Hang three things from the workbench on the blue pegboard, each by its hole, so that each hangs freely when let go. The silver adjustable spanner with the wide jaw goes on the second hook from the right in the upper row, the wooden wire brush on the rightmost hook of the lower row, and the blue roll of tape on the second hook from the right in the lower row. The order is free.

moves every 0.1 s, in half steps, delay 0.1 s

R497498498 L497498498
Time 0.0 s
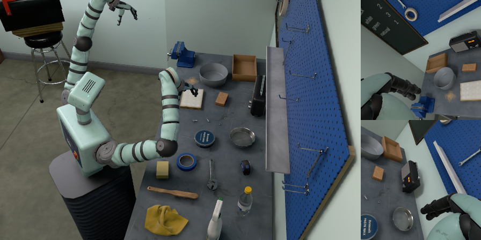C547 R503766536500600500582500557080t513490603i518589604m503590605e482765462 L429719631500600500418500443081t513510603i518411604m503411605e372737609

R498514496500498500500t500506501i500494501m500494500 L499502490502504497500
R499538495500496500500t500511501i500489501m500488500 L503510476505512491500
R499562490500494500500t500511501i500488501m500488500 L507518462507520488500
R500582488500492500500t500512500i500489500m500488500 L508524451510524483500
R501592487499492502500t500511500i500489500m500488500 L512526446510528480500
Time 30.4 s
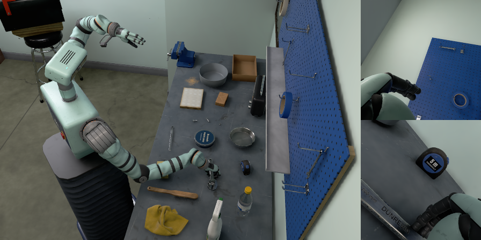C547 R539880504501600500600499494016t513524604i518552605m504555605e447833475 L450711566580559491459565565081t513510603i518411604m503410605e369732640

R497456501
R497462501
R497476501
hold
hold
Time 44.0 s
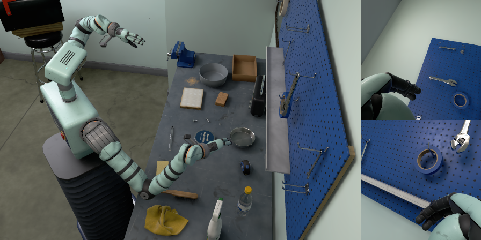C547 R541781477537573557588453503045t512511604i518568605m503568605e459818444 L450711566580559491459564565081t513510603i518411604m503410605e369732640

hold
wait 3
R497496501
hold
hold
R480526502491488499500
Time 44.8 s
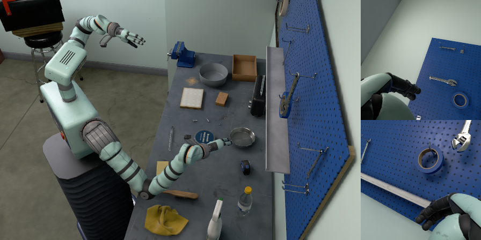C547 R541781477537573557588453503045t512511604i518568605m503568605e459818444 L450711566580559491459564565081t513510603i518411604m503410605e369732640

R464556502481476500500e467520485
R458564503478472501500e464520485
R458564503478470501500e464516483
R457564502478470501500e464514483
R456564504478470501500e464514485
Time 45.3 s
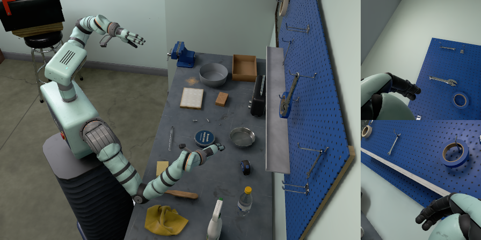C547 R533795478526582551585456527045t512511604i518568605m503568605e452822440 L450711566580559491459564565081t513510603i518411604m503410605e369732640

R456564504478470501500e466514486
R455566501478470501500
R456566499479470499500
R456564499481470500500 L496496500
R454564498480470502500e469510493
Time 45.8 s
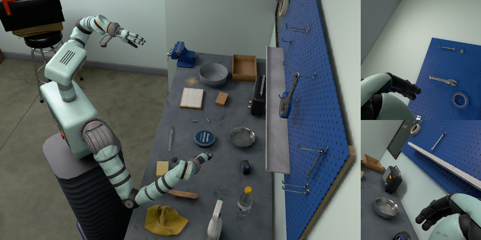C547 R521815478514591539573464558045t512511604i518568605m503568605e441826437 L450711566580559491459564565081t513510603i518411604m503410605e369732640

R453564497478470501500
R454564498479470499500
R453562500481470500500
R453562497481470500500e473508495
R452562494481470500500e473508498
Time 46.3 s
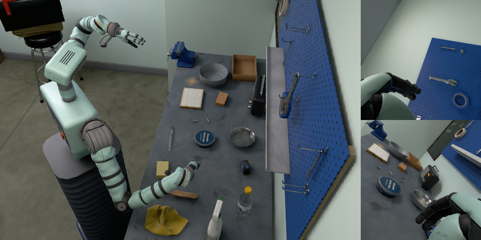C547 R509834477505597524553478582045t512511604i518568605m503568605e433828435 L450711566580559491459564565081t513510603i518411604m503410605e369732640

R452560494481470500500e474506496
R452560494481470500500e475504499
R456556495483472501500e477504500
R461552495486474501500e480506502
R471552498488480500500e483510508
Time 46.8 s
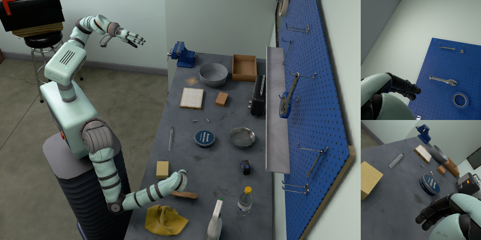C547 R496852475500600507528493596045t512511604i518568605m503568605e425830435 L450711566580559491459564565081t513510603i518411604m503410605e369732640

R480550497491488499500e484512514
R489540498e488510516
R496528500497498501500e493508515
R497512501
hold
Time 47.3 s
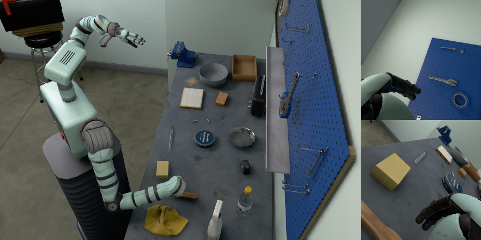C547 R492865474500600500517500599045t512511604i518568605m503568605e421833438 L450711566580559491459564565081t513510603i518411604m503410605e369732640

R497498501
hold
R498498499
R499512497500502500500
R498526496
